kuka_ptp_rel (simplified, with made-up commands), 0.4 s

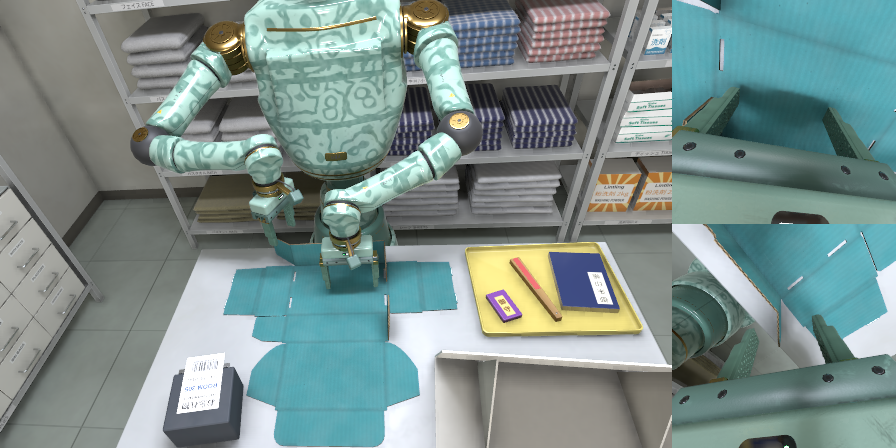R joints 68 36 -80 117 102 -112 51, 389 -125 123, 4 2 -100, 90 -44 3, 65. L joints 73 13 -97 80 90 -87 97, 475 35 28, 9 1 -100, 0 -100 -1, 100. Torso joints 381. Base. Camera 1160 119 827, -74 -11 -66, -4 99 -11

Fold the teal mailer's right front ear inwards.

R: PTP_REL {A1 -5.52, A2 4.46, A3 -0.99, A4 10.94, A5 -2.55, A6 -2.14, A7 -14.65}
L: PTP_REL {A1 -1.70, A2 -1.25, A3 -0.41, A4 -2.82, A5 -1.76, A6 1.47, A7 -1.44}
